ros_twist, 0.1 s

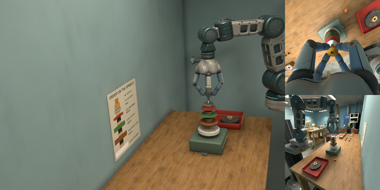R 513 170 270, 0 0 -100, -97 -25 0, 29, tips 0 -24 156, 25 0 156, 0 24 157, -24 0 156. Base. Camera 217 1485 724, 41 -86 -32, -91 -41 -8

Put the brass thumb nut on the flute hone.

twist: {linear: {x: 0.004, y: 0.005, z: -0.022}, angular: {x: 0.00, y: 0.00, z: 0.00}}
gripper: {position: 0.015}
thumb: {thumb_x: 0.000, thumb_y: 0.000, thumb_z: 0.000}
index: {index_x: 0.000, index_y: 0.000, index_z: 0.000}
middle: {middle_x: 0.000, middle_y: 0.000, middle_z: 0.000}
ring: {ring_x: 0.000, ring_y: 0.000, ring_z: 0.000}
cmd_vel: {linear: {x: 0.000, y: 0.000}, angular: {z: 0.00}}
